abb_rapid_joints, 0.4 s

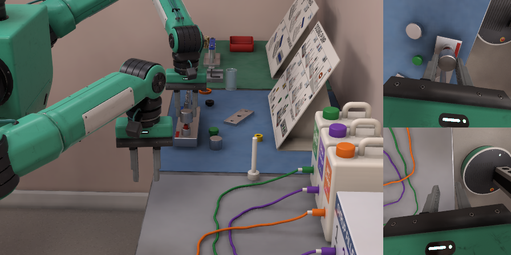R joints 98 69 -88 126 -82 95 -38, 449 -317 156, 0 1 -100, -100 -9 0, 31. L joints 118 38 -123 116 104 -68 160, 508 170 97, 0 0 -100, -100 -2 0, 34. Torso joints 645. Base. Camera 589 -1461 760, -4 92 -40, 100 4 0
T_ROB_R: MoveAbsJ [97.7,69.4,-87.8,126.1,-82.1,95.3,-37.9], vmax, fine, tool0;
T_ROB_R: g_MoveTo 30.7;
T_ROB_L: MoveAbsJ [117.6,38.3,-123.1,116.2,103.7,-67.7,160.2], vmax, fine, tool0;
T_ROB_L: g_MoveTo 33.9;
Set_torso [644.7];
Set_base [0.0,0.0,0.0];

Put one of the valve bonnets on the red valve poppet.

T_ROB_L: MoveAbsJ [117.1,38.1,-123.3,116.3,103.1,-67.2,160.7], vmax, fine, tool0;
T_ROB_L: g_MoveTo 21.5;
